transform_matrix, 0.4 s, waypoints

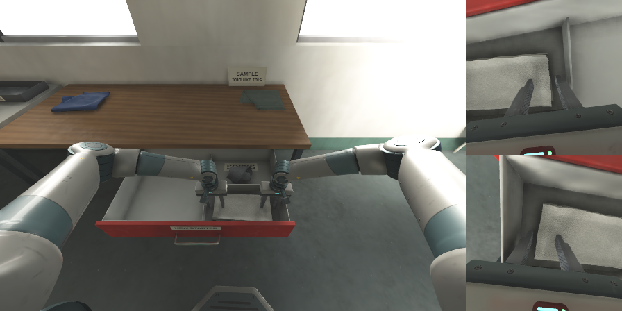R 545 -152 676, 0 7 -100, -3 100 7, 52. L 539 98 677, 0 -7 -100, -2 100 -7, 52. Base. Head 2 46. Camera 137 3 1445, 69 2 -72, 4 -100 0
right matrix: -1.000 -0.028 -0.001 0.545 -0.028 0.997 0.071 -0.152 -0.001 0.071 -0.998 0.676; gripper: 0.052
left matrix: -1.000 -0.024 0.001 0.539 -0.024 0.997 -0.072 0.098 0.000 -0.072 -0.997 0.677; gripper: 0.052
base: 0.000 0.000 0.000
head: 0.035 0.803

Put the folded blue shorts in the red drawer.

right matrix: -1.000 -0.027 -0.008 0.545 -0.027 0.997 0.070 -0.152 0.006 0.070 -0.998 0.762
left matrix: -0.999 -0.032 0.003 0.539 -0.032 0.997 -0.065 0.100 -0.001 -0.065 -0.998 0.763
head: 0.038 0.804
